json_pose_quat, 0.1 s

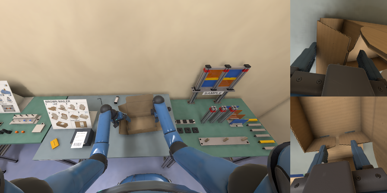R 551 -113 82, 1 0 -100, 100 9 1, 56. L 536 150 59, 6 -40 -92, 7 -91 40, 94. Base. Camera 103 0 870, 65 -4 -76, -5 -100 0
{"right": {"position": [0.551, -0.113, 0.082], "rotation": [0.003, 0.674, 0.739, 0.002], "gripper": 0.056}, "left": {"position": [0.536, 0.150, 0.059], "rotation": [0.203, 0.978, 0.041, 0.021], "gripper": 0.094}, "base": [0.000, 0.000, 0.000]}

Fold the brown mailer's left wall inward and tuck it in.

{"right": {"position": [0.551, -0.115, 0.070], "rotation": [0.000, 0.674, 0.739, 0.000], "gripper": 0.055}, "left": {"position": [0.539, 0.133, 0.081], "rotation": [0.276, 0.959, 0.048, 0.053]}, "base": [0.000, 0.000, -0.001]}
